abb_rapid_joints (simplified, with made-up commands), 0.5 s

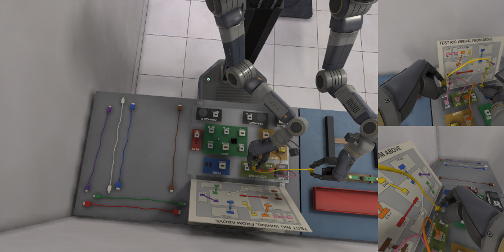R joints -32 44 -11 53 -45 -98 140, 606 -40 141, 62 -5 -78, -6 -100 2, 2, tips 16 35 124, 16 59 126, 6 45 65, -10 42 58, -21 41 52. L joints 14 41 -6 80 38 -81 15, 625 151 244, 2 -61 -79, -100 -4 0, 3, tips 15 -33 124, 16 -58 126, 7 -44 65, -10 -42 58, -22 -41 53. Torso joints 649. Base. Camera 711 -308 1206, -24 0 -97, -3 100 1
T_ROB_R: MoveAbsJ [-32.0,43.8,-10.6,53.2,-45.3,-97.6,140.4], v10, fine, tool0;
T_ROB_R: g_MoveTo 2.3;
T_ROB_R: Set_thumb [16.3,34.6,124.5];
T_ROB_R: Set_index [15.9,58.9,126.0];
T_ROB_R: Set_middle [6.3,44.9,64.7];
T_ROB_R: Set_ring [-10.2,41.9,57.7];
T_ROB_R: Set_little [-21.5,40.7,52.3];
T_ROB_L: MoveAbsJ [13.8,41.2,-6.0,79.5,37.6,-80.7,14.8], v10, fine, tool0;
T_ROB_L: g_MoveTo 2.8;
T_ROB_L: Set_thumb [15.4,-33.3,123.6];
T_ROB_L: Set_index [15.8,-57.8,125.8];
T_ROB_L: Set_middle [6.5,-44.4,64.9];
T_ROB_L: Set_ring [-9.9,-42.0,57.7];
T_ROB_L: Set_little [-21.8,-40.5,52.7];
Set_torso [649.0];
Set_base [0.0,0.0,0.0];

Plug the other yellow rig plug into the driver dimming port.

T_ROB_R: MoveAbsJ [-33.7,41.2,-11.9,41.0,-48.2,-89.4,155.3], v150, fine, tool0;
T_ROB_R: g_MoveTo 0.0;
T_ROB_R: Set_thumb [17.6,45.7,121.5];
T_ROB_R: Set_index [17.4,48.0,122.6];
T_ROB_R: Set_middle [6.3,44.9,62.6];
T_ROB_R: Set_ring [-10.2,43.1,55.5];
T_ROB_R: Set_little [-21.2,41.2,51.8];
T_ROB_L: MoveAbsJ [11.9,41.6,-6.7,79.3,36.4,-79.6,16.8], v40, fine, tool0;
T_ROB_L: g_MoveTo 0.0;
T_ROB_L: Set_thumb [15.6,-41.6,120.9];
T_ROB_L: Set_index [16.9,-49.0,122.9];
T_ROB_L: Set_middle [6.5,-44.9,63.3];
T_ROB_L: Set_ring [-9.9,-43.0,56.7];
T_ROB_L: Set_little [-21.9,-41.8,51.5];
